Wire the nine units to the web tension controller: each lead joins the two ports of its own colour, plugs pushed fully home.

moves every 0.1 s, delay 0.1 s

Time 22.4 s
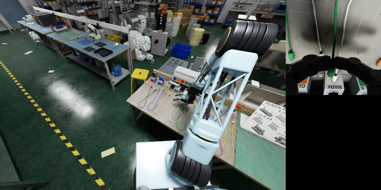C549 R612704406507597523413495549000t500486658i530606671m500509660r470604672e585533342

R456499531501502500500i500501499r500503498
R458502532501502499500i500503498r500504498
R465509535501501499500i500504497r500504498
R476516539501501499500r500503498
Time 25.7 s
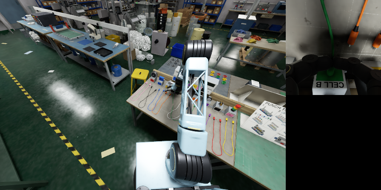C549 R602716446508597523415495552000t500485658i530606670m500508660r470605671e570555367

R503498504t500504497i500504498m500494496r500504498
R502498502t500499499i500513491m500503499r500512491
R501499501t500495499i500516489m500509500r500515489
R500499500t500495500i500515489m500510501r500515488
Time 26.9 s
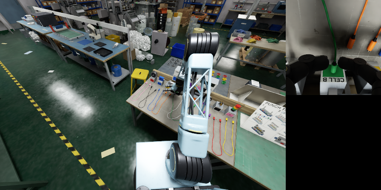C549 R599708435508597524415495552015t500480658i530625657m500518660r470625657e568546360

R517488457499501501500e516478477
R532493463498501501500e527486480
R540497469498501501500
R544499472
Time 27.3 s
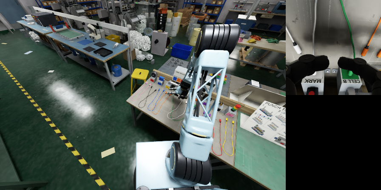C549 R608703418508597522416494553014t500480658i530625657m500518660r470625657e574537350

R546500473499501500500
R546500474499501500500
R545500475499501501500
R546501475499501501500
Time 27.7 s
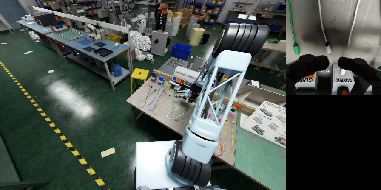C549 R627703407508597521416495555014t500480658i530625657m500518660r470625657e590535343

R545505477499501500500
R541509481499501500500
R529512490
R518514497
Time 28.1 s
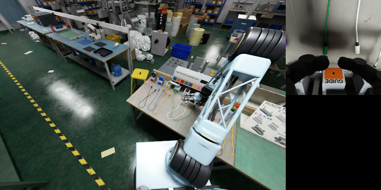C549 R645706398507598520417495556014t500480658i530625657m500518660r470625657e604537337

R507509500
hold
R500499500
hold
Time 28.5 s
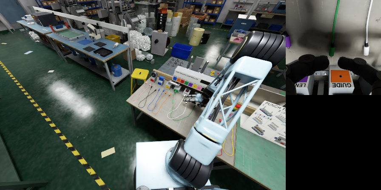C549 R648709398507598520417495556014t500480658i530625657m500518660r470625657e609540338

R500501501
R500506500
R499513500
R499523500
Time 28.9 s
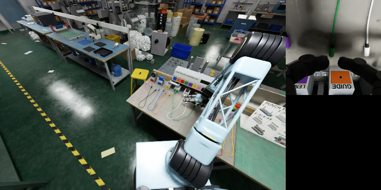C549 R648711398507598520417495556014t500480658i530625657m500518660r470625657e610541338

R499529499
R499527499
R499521499
R500515500
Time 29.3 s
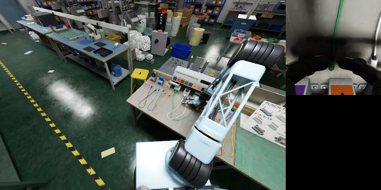C549 R647722398507598520417495556014t500480658i530625657m500518660r470625657e614548342

R500511500
hold
hold
Rt500499501
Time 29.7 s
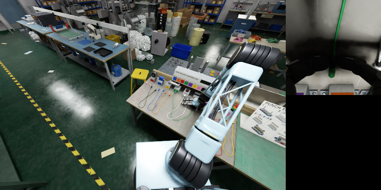C549 R647725398507598520417495556014t500481657i530625657m500518660r470625657e616551344

hold
Rt500500501m500498500
Rt500504501m500495500
Rm500495500
Rm500495500
Rt500503501m500495500
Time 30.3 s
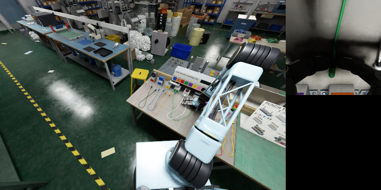C549 R647725398507598520417495556008t500483657i530625657m500514660r470625657e616551344

Rt500503501m500495500
Rt500503501m500495500
Rt500504500m500495500
Rt500501499i500499500m500497498r500499501
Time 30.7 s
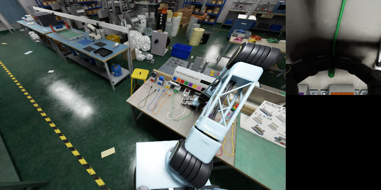C549 R647725398507598520417495556000t500486658i530625657m500510661r470625657e616551344

Rt500503498i500496503m500494496r500497503
R499501499i500493506r500495504
R497494496m500494497r500494505
R494484493i500494505
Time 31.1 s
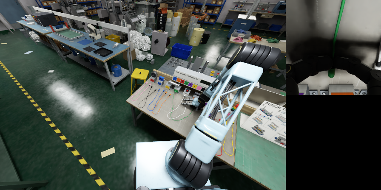C549 R647725398507598520417495556000t500487657i530620661m500509660r470621660e616550343

R491472491501499500500i500493505r500493505
R488464490i500493505r500492506e479469482
R485457490i500492505r500492506e471465480
R481452492500500499500i500492505r500492505
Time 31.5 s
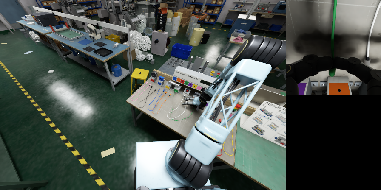C549 R644715394507597521417494555000t500487658i530613666m500509660r470614665e611542338

R478450494501499499500
R474452499
R469457508500499500500i500499500
R464464517500499500500i500502499r500501499
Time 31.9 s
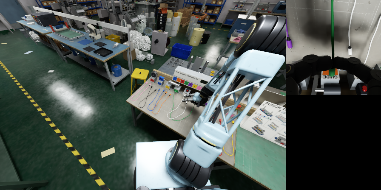C549 R635694392508597523416494554000t500487658i530606671m500509660r470606670e596527328

R460473526501499499500i500503498r500502499
R460480530i500503498
R460484535i500501500
R464486537501499500500i500500501r500499500
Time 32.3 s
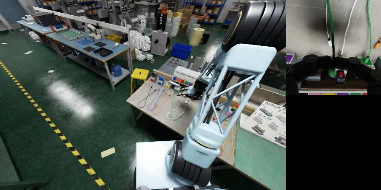C549 R617681403509597524415495553000t500487658i530608669m500509660r470608669e576520327

R477491542i500497502r500497502e477507519
R492496547i500497501r500496502e487513526
R509503547i500499500r500496502e501518528
R521507540i500497502r500497502e512520526
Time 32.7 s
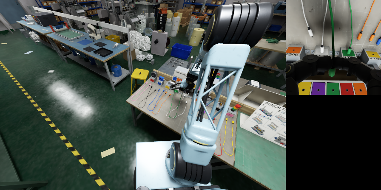C549 R608678419509597524415495552000t500487658i530606671m500509660r470606670e569523334

R523507529i500496502r500498501
R516505520r500498501
R508502510501500499500
R503500503
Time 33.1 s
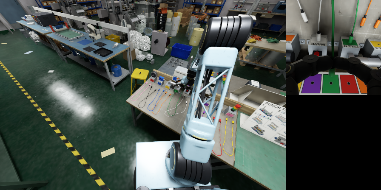C549 R616681433509597524415495552000t500487658i530602673m500509660r470602672e573531343

Rr500501500
hold
hold
R502500504501499500500i500501500
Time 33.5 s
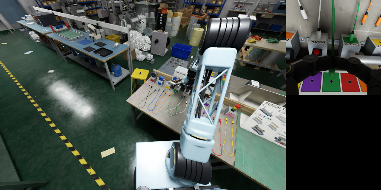C549 R617681434509596525415495552000t500487658i530602673m500509660r470603672e573531343

R504500508502499499500i500502499r500501499
R506500509i500503499r500502499
R505499508i500503498r500503498
R504499506
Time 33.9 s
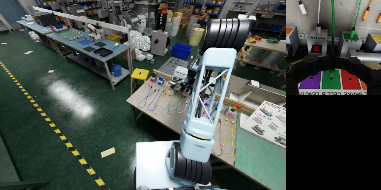C549 R619681437510596526414495551000t500487658i530605672m500509660r470604672e575532344

R503500505i500502499r500502499
R503500505
R502499505
R501499505
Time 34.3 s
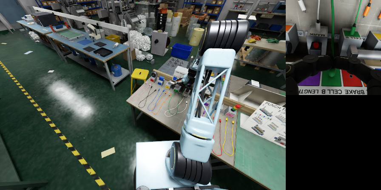C549 R620681439510596526414495551000t500487658i530607670m500509660r470607670e575533346

R501499506m500494497
R502499507m500493496
R504499507t500504498i500499500m500492496
R506498508501500500500r500499500
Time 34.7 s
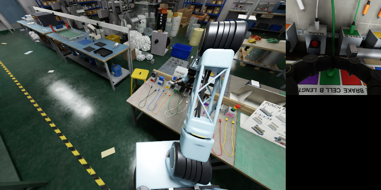C549 R620680441510596526415495552000t500486658i530607670m500509660r470607670e575534347

R506498509t500505497m500491495
R505499507t500506497m500490495
hold
Rt500507496i500499501m500489494
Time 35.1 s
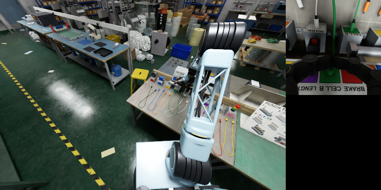C549 R621681442510596526415494552000t500486658i530606670m500508660r470605671e576535348

Rt500508496i500498501m500488494r500499501
Rt500508495i500497502m500488493r500498502
hold
R502498503t500505496i500504498m500493495r500503498
R501498501t500499498i500514491m500502498r500513491
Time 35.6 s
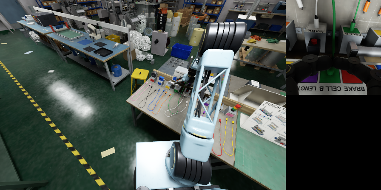C549 R621681442510596526415494552000t500486658i530604672m500508660r470605672e576535348

R501499500t500495499i500516489m500509500r500516489
R500499499t500495500i500515488m500510501r500515488
Rt500495500i500510492r500510492
R499499498m500503501r500504496
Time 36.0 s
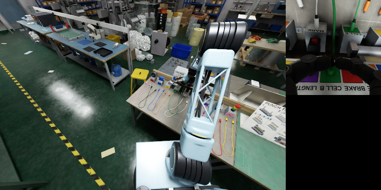C549 R621680442510596527415494552011t500482658i530620660m500516660r470621661e576535347

R497493495t500499500r500505496
R494486489r500502498
R488485475499498500500
R484491462498496501500
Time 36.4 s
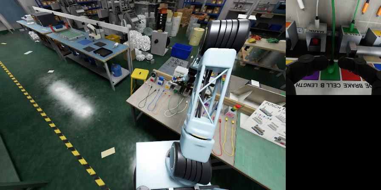C549 R619678439510596527415494552015t500480657i530625657m500518660r470624657e575532344

R488501454497495501500
R497510451497495501500
R508522454497495502500
R518529460497496502500
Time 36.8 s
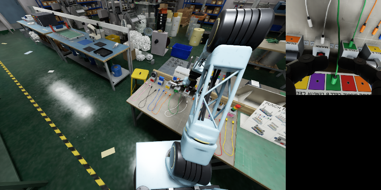C549 R615677421507597525411495546015t500480658i530625657m500518660r470625657e576524334

R523536468497496502500e531511504
R521538476498496501500e532516508
R515533486
R510525495
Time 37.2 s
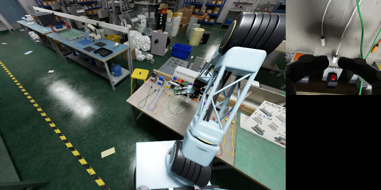C549 R623691407504597522409495540015t500480658i530625657m500518660r470625657e589528334

R504513500
R501504501
hold
hold
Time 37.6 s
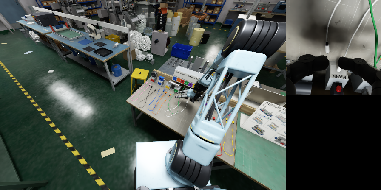C549 R625698406504598522408495540015t500480658i530625657m500518660r470625657e594532336

R502506502500499500500
R505514504500497500500
R509526506500495500500
R511534508500495500500
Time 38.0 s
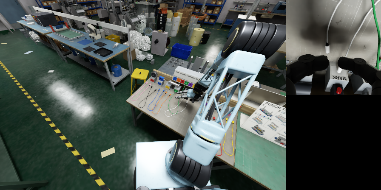C549 R626701407503598522408495538015t500480658i530625657m500518660r470625657e596534338

R511539508500495500500
R509540507500495500500
R506534504
R502526502
